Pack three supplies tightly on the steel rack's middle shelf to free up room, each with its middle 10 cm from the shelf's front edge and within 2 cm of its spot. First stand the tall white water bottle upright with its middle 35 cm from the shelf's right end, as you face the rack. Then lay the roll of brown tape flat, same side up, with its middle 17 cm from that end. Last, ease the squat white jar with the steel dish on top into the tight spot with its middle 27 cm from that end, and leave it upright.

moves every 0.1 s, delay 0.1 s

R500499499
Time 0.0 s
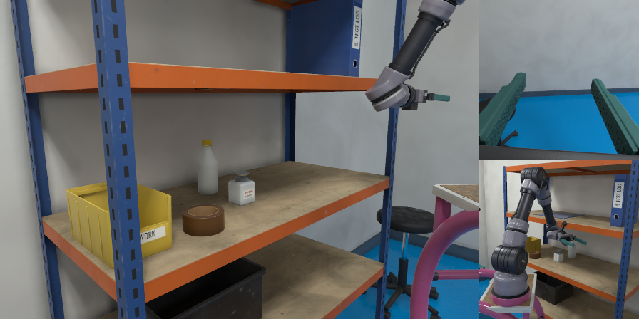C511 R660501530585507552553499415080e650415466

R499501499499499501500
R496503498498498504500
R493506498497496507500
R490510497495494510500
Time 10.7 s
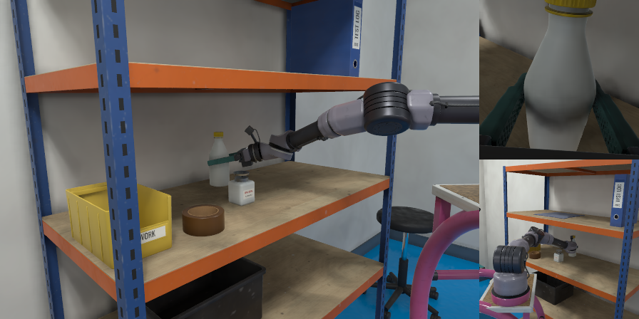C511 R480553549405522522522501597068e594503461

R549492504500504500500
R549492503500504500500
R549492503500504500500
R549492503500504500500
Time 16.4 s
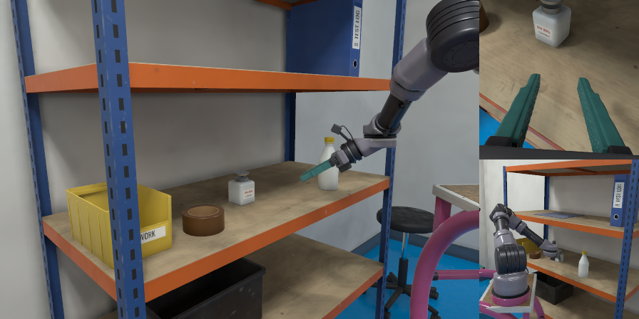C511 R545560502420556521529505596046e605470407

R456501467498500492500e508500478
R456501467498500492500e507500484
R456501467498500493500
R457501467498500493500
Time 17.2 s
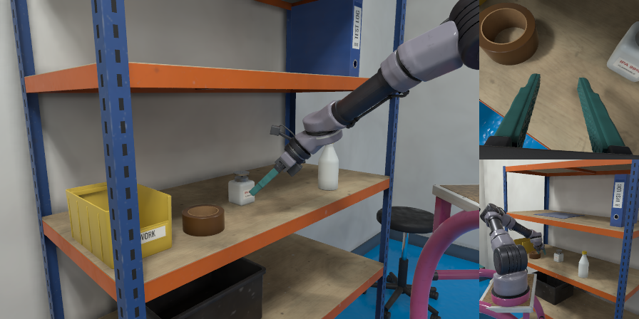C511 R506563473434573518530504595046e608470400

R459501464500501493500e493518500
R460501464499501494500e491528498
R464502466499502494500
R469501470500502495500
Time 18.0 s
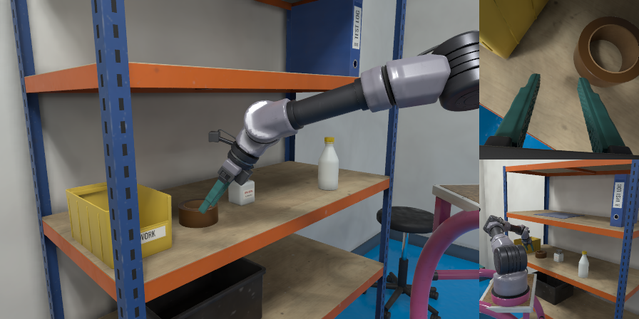C511 R479564449446582520534500594046e601489402

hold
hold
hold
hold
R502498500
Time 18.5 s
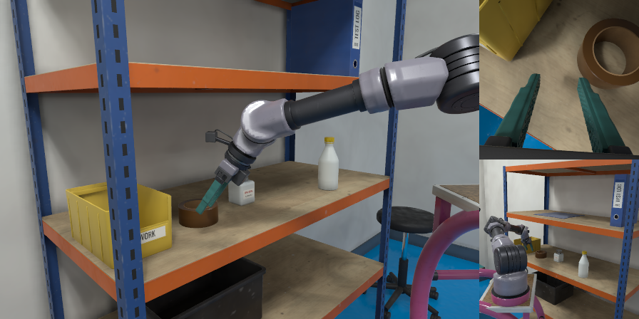C511 R479565449446582519534500594046e601489402

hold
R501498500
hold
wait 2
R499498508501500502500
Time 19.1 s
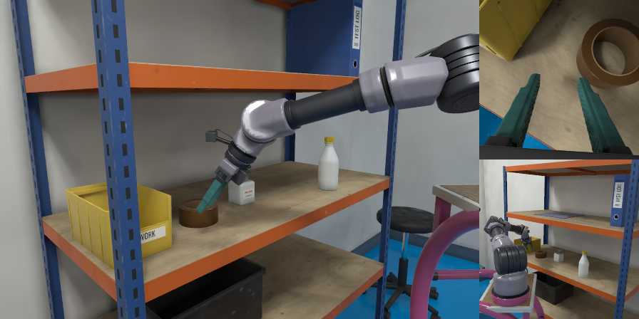C511 R479564449446582519534500594046e601489402

R496498518502500503500
R492501527502500505500
R488505530502499506500
R484513525
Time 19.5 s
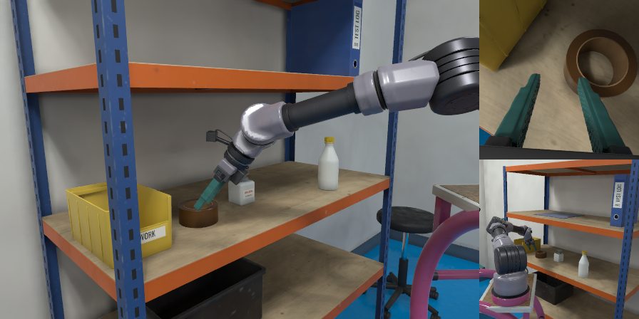C511 R474566461440577521533500594046e599491408

R482518515501500502500
R485519508
R488516505
R490513504
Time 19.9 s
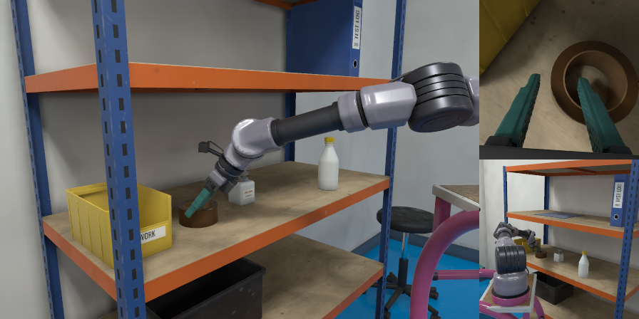C511 R468574464440577522534500594046e595501417

R491510502
R495505501
hold
R501498500
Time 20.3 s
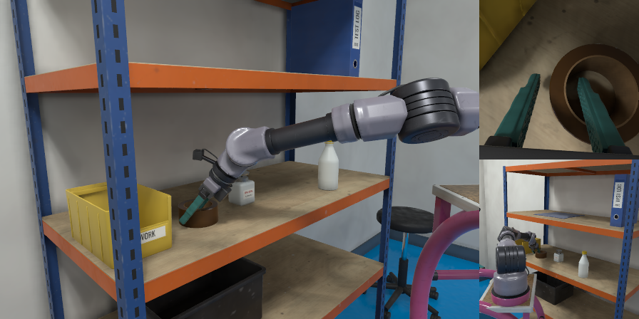C511 R466577465440577522534500594046e594506421

R501498500500500500492
hold
hold
hold
hold
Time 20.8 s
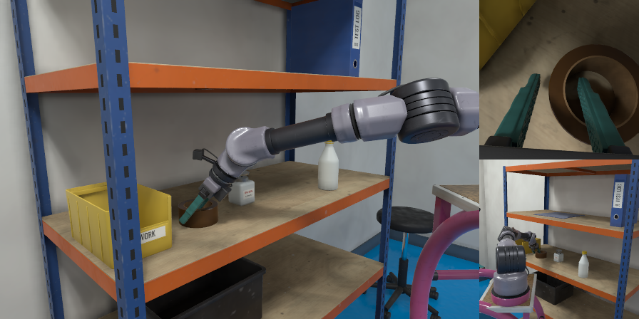C511 R466577465440577522534500594044e594506421

R501498499500500501492
hold
R501499499500500500492
hold
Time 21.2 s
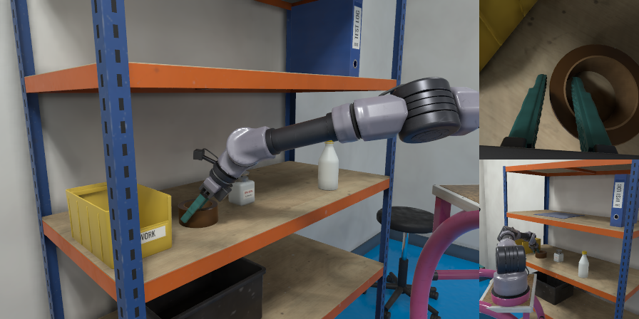C511 R466576465439576522534500594022e594505421

R501499500500500500492
hold
R501499500500500500492
R501498500
R501493500
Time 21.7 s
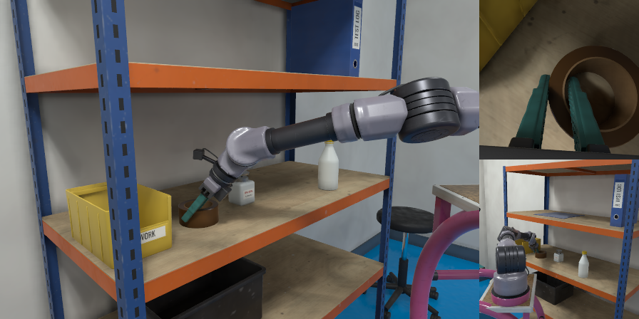C511 R466576465439577522534500594022e594505421

R501487499
R501484499
R501486499
R501491500
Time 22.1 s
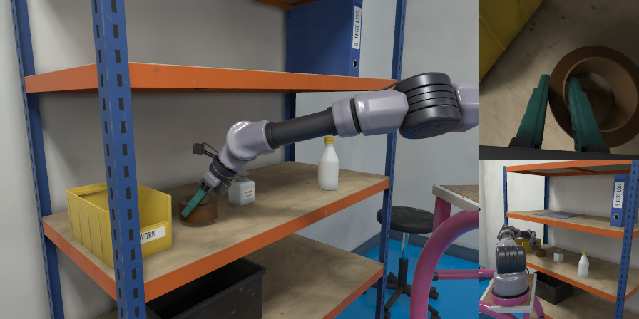C511 R466572465439577521534500594022e594502420

hold
hold
R509498502
R518497504500499500500
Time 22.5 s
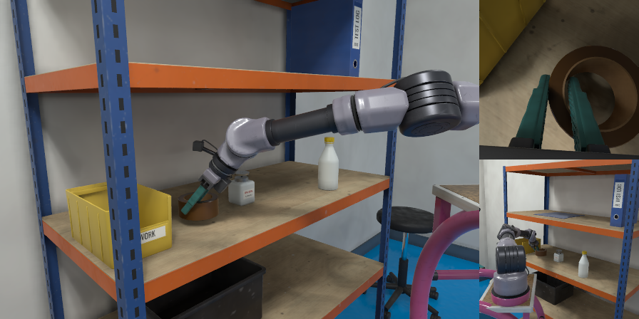C511 R467571466439577521534500594022e595501419

R528497506500498500500
R535497509501498500500
R542498512501497500500e511464484
R547499513501497499500e511463489
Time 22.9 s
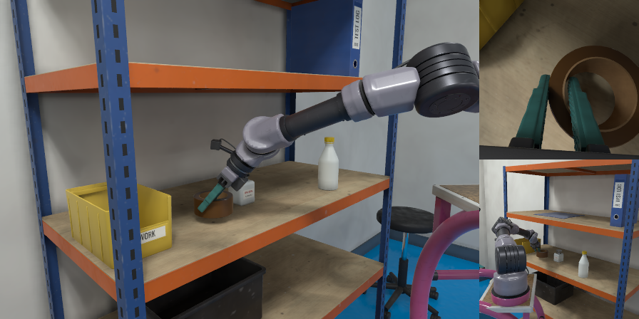C511 R481571470438576519530500595022e598487412

R549499514500497499500e511464494
R549498515500497499500e511468497
R549499517501497499500e509474498
R547498518501497499500e508479498
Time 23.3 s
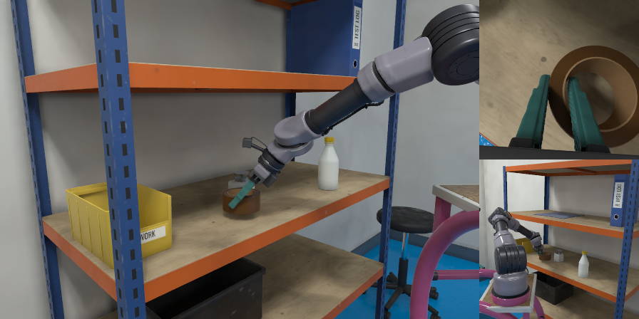C511 R501571476438576517526500596022e603473410

R546498519e507483499
R546497521e506486501
R546497522e505488502
R546496522e504488503
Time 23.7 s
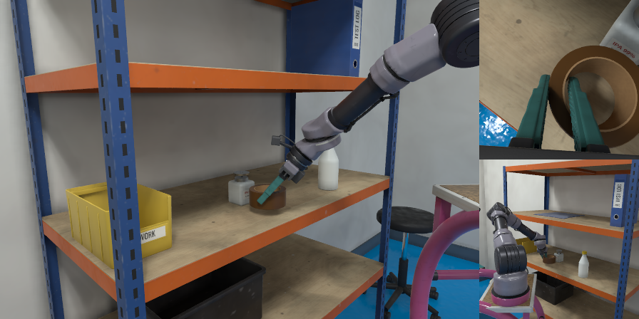C511 R523570487438577516525500597022e606466410

R546496522e504489504
R546495521500501500500e503489506
R546495521500502500500
R546495521501503500500
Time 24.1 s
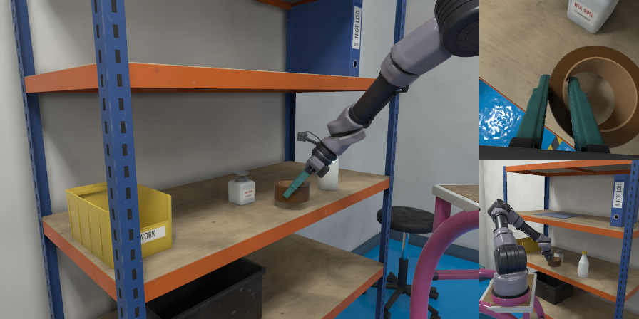C511 R540569495438576517526500597022e607461412

R546494520501504500500
R546493520500505499500e503490508
R546493521500506499500e502491510
R546492521500506500500e502491512
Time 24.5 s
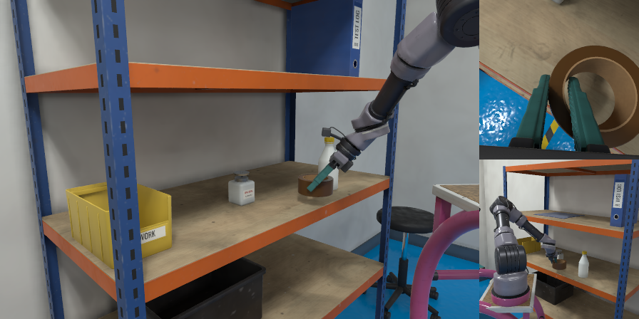C511 R559567504439577521533500595022e609457416

R546492522500506500500e502491514
R545492523500506500500e501491517
R544492525500507500500e501492519
R543492527501508499500
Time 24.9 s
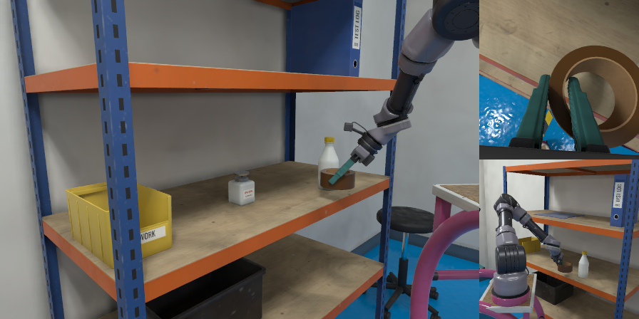C511 R579564514441576526542501591022e609453423

R541492530501508499500
R538492533500508500500
R534493537500507500500
R530493540500507500500e497501534
